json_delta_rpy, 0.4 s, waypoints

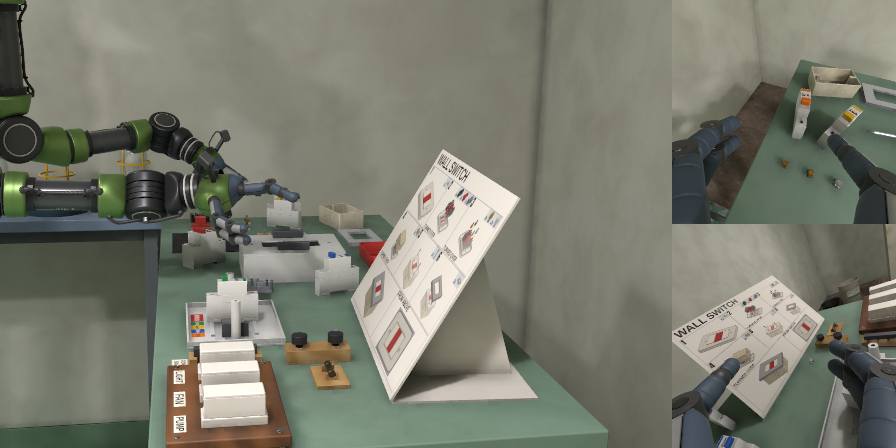R 559 -344 166, 62 -77 -16, -75 -53 -41, 96, tips 0 -58 145, 12 56 147, -12 56 147. L 582 353 83, 79 21 -57, 26 -97 0, 95, tips 0 57 145, 12 -56 147, -12 -56 147. Base. Camera 423 -1741 468, 17 96 -22, 98 -17 2

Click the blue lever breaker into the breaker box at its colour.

{"right": {"position": {"x": 98.2, "y": 70.1, "z": -6.8}, "rotation": {"roll": 11.9, "pitch": 20.7, "yaw": 19.9}, "grip": 0.77, "thumb": {"thumb_x": 0.0, "thumb_y": -0.8, "thumb_z": 0.2}, "index": {"index_x": 0.0, "index_y": 0.3, "index_z": 0.0}, "middle": {"middle_x": 0.0, "middle_y": 0.3, "middle_z": 0.0}}, "left": {"position": {"x": -0.1, "y": 0.1, "z": -0.1}, "rotation": {"roll": -0.1, "pitch": 0.0, "yaw": 0.0}, "thumb": {"thumb_x": 0.0, "thumb_y": 0.3, "thumb_z": 0.0}, "index": {"index_x": 0.0, "index_y": -0.1, "index_z": -0.1}, "middle": {"middle_x": 0.0, "middle_y": -0.1, "middle_z": -0.1}}, "base": {"forward": 0.0, "left": 0.2, "turn_left": 0.0}}
